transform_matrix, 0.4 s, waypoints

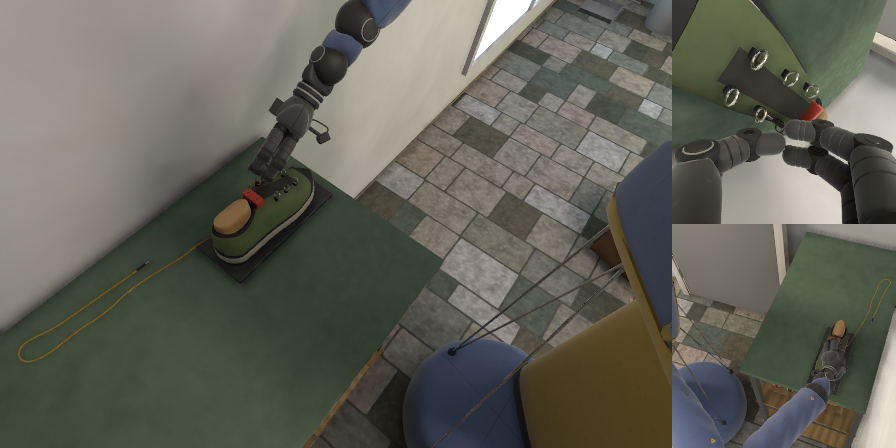R 732 -318 124, 51 66 -55, -21 72 66, 0, tips 0 -10 155, 15 10 158, -15 10 158. Base. Camera 585 218 792, -2 -54 -84, -100 -4 5
matrix: -0.837 -0.207 0.507 0.732 0.223 0.718 0.660 -0.318 -0.501 0.665 -0.554 0.124; gripper: 0.000; thumb: 0.000 -0.010 0.155; index: 0.015 0.010 0.158; middle: -0.015 0.010 0.158
base: 0.000 0.000 0.000

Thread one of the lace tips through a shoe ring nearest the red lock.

matrix: -0.857 -0.349 0.379 0.728 0.137 0.554 0.821 -0.320 -0.497 0.755 -0.427 0.115; gripper: 0.007; thumb: 0.000 -0.016 0.158; index: 0.015 0.013 0.160; middle: -0.015 0.014 0.160
base: 0.000 0.000 -0.001
